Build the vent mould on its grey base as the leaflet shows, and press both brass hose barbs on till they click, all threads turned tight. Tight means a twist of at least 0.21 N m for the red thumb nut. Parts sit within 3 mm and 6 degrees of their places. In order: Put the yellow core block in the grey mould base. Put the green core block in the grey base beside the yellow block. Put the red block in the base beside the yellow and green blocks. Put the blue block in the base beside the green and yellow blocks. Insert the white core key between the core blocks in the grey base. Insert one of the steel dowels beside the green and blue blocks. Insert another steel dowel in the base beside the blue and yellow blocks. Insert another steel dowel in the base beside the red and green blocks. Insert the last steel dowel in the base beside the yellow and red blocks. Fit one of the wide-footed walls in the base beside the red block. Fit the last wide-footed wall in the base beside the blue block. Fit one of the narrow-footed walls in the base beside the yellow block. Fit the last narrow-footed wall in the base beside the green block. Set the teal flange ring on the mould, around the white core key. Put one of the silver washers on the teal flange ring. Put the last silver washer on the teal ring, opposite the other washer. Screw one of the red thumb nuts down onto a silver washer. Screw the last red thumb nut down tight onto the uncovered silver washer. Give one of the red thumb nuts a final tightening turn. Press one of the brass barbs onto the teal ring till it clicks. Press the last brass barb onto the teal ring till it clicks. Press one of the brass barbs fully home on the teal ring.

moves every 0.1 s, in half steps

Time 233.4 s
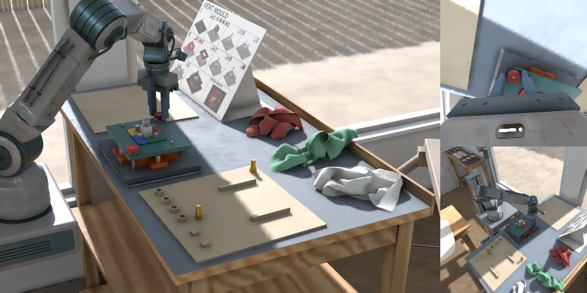C526 R456685695500600500582500443035e434597615

R500500500500388500500
R500500500500386500500e551548477
R498500501498386501500
R500500500498386501500e552554484
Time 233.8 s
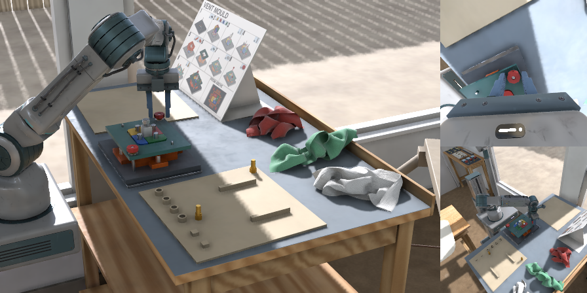C526 R456685695499600500598501518035e444606610

R500500500500386500500
R500502500500386500500
R500502500500386500500e540554491
R498500501500386500500
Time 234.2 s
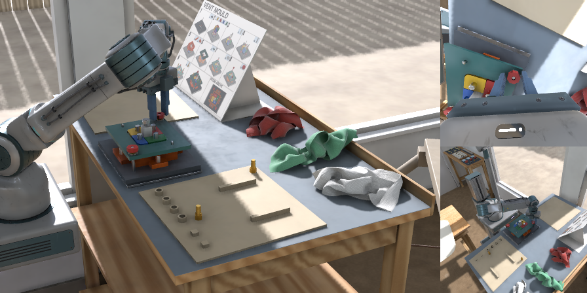C526 R456685695500600500557500582035e452616608

R500500500500386500500e538556496
R500500500500386500500
R499500503498386501500e532554503
R498500501498386501500
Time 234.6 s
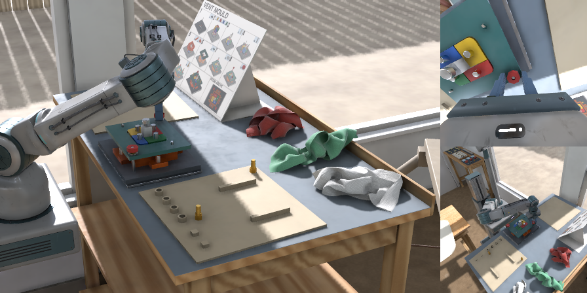C526 R456685695500600500482500598035e459627607

R500500500500410500500
R500500500500452500500
R500500500
hold
